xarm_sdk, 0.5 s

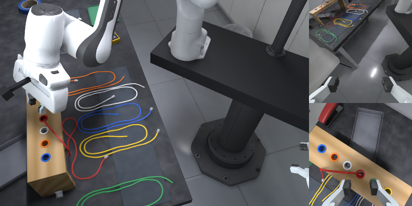R 741 -513 965, 45 -7 -89, -14 -99 0, 35. L 479 186 934, 4 -81 -59, -98 9 -19, 80. Camera 959 20 1579, -52 -32 -79, -53 85 1
right.set_servo_cartesian([741.1, -513.3, 964.7, 179.9, -27.3, -8.2])
right.set_gripper_position(372)
left.set_servo_cartesian([479.1, 186.0, 933.7, -162.0, -51.9, -109.7])
left.set_gripper_position(850)

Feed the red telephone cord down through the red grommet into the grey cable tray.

right.set_servo_cartesian([674.0, -497.0, 1015.6, 179.9, -27.2, -8.1])
left.set_servo_cartesian([479.1, 186.2, 933.8, -161.9, -51.9, -109.7])
